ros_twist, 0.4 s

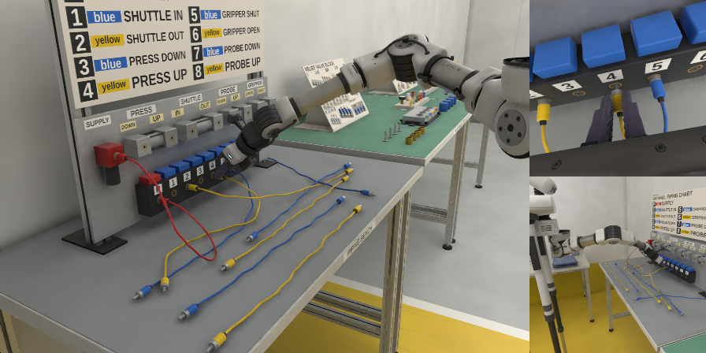R 963 -55 85, 71 -1 -71, -1 -100 0, 14. Base. Camera 231 880 488, 50 -80 -33, -85 -53 -3

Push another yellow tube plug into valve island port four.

twist: {linear: {x: 0.031, y: 0.000, z: -0.001}, angular: {x: 0.00, y: 0.00, z: 0.00}}
gripper: {position: 0.000}
cmd_vel: {linear: {x: 0.000, y: 0.000}, angular: {z: 0.000}}
